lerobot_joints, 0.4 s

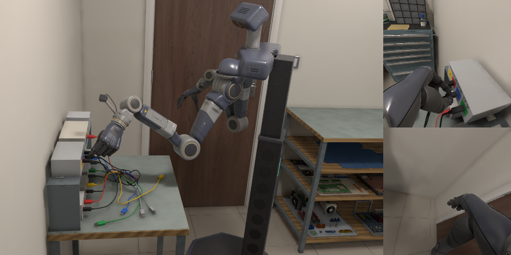R joints 27 5 -3 128 14 -98 -17, 388 -279 134, 0 0 -100, 100 0 0, 96, tips 15 -12 123, 21 106 124, 4 106 125, -13 107 122, -28 104 102. L joints 49 41 -11 85 -24 -83 88, 456 656 220, 56 32 -77, 49 -87 0, 0, tips 13 -37 124, 16 -57 126, 7 -45 63, -11 -43 56, -22 -42 51. Torso joints 661. Base. Camera -223 1760 834, 26 -90 -36, -95 -30 8
{"right_j1.pos": 26.8, "right_j2.pos": 5.3, "right_j3.pos": -3.5, "right_j4.pos": 127.9, "right_j5.pos": 14.3, "right_j6.pos": -98.1, "right_j7.pos": -16.7, "right_grip.pos": 100, "right_thumb_x.pos": 14.9, "right_thumb_y.pos": -12.0, "right_thumb_z.pos": 123.1, "right_index_x.pos": 21.1, "right_index_y.pos": 105.7, "right_index_z.pos": 124.2, "right_middle_x.pos": 4.0, "right_middle_y.pos": 106.3, "right_middle_z.pos": 125.3, "right_ring_x.pos": -12.5, "right_ring_y.pos": 106.7, "right_ring_z.pos": 121.6, "right_little_x.pos": -28.2, "right_little_y.pos": 104.4, "right_little_z.pos": 102.2, "left_j1.pos": 49.2, "left_j2.pos": 40.8, "left_j3.pos": -10.7, "left_j4.pos": 84.8, "left_j5.pos": -24.2, "left_j6.pos": -82.6, "left_j7.pos": 88.5, "left_grip.pos": 0, "left_thumb_x.pos": 12.6, "left_thumb_y.pos": -36.9, "left_thumb_z.pos": 124.1, "left_index_x.pos": 15.9, "left_index_y.pos": -56.8, "left_index_z.pos": 126.0, "left_middle_x.pos": 6.7, "left_middle_y.pos": -44.9, "left_middle_z.pos": 62.7, "left_ring_x.pos": -10.6, "left_ring_y.pos": -42.7, "left_ring_z.pos": 56.1, "left_little_x.pos": -21.7, "left_little_y.pos": -41.8, "left_little_z.pos": 50.8, "t1.pos": 660.9, "forward.pos": 0.0, "left.pos": 0.0, "turn_left.pos": 0.0}

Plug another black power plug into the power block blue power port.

{"right_j1.pos": 26.7, "right_j2.pos": 5.4, "right_j3.pos": -3.6, "right_j4.pos": 127.7, "right_j5.pos": 14.2, "right_j6.pos": -98.1, "right_j7.pos": -16.5, "right_grip.pos": 100, "right_thumb_x.pos": 14.9, "right_thumb_y.pos": -12.0, "right_thumb_z.pos": 123.1, "right_index_x.pos": 21.1, "right_index_y.pos": 105.6, "right_index_z.pos": 124.3, "right_middle_x.pos": 3.9, "right_middle_y.pos": 106.3, "right_middle_z.pos": 125.3, "right_ring_x.pos": -12.6, "right_ring_y.pos": 106.7, "right_ring_z.pos": 121.6, "right_little_x.pos": -28.2, "right_little_y.pos": 104.3, "right_little_z.pos": 102.2, "left_j1.pos": 48.9, "left_j2.pos": 41.1, "left_j3.pos": -10.9, "left_j4.pos": 83.9, "left_j5.pos": -24.0, "left_j6.pos": -81.9, "left_j7.pos": 88.7, "left_grip.pos": 0, "left_thumb_x.pos": 22.7, "left_thumb_y.pos": -75.9, "left_thumb_z.pos": 102.2, "left_index_x.pos": 24.8, "left_index_y.pos": -16.9, "left_index_z.pos": 101.0, "left_middle_x.pos": 6.6, "left_middle_y.pos": -44.8, "left_middle_z.pos": 63.3, "left_ring_x.pos": -10.3, "left_ring_y.pos": -42.5, "left_ring_z.pos": 56.1, "left_little_x.pos": -21.3, "left_little_y.pos": -41.8, "left_little_z.pos": 51.6, "t1.pos": 660.8, "forward.pos": 0.1, "left.pos": 0.0, "turn_left.pos": 0.0}
